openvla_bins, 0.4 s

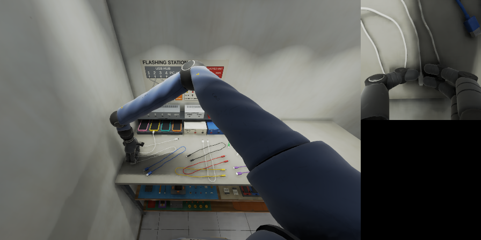R -315 261 859, 0 76 65, -10 65 -76, 9, tips 0 -16 157, 15 16 159, -15 16 159. Base. Camera 757, 0 -76 -65

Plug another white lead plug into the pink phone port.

128 128 128 128 128 128 0 128 131 127 128 125 128 128 124 127 128 128 128
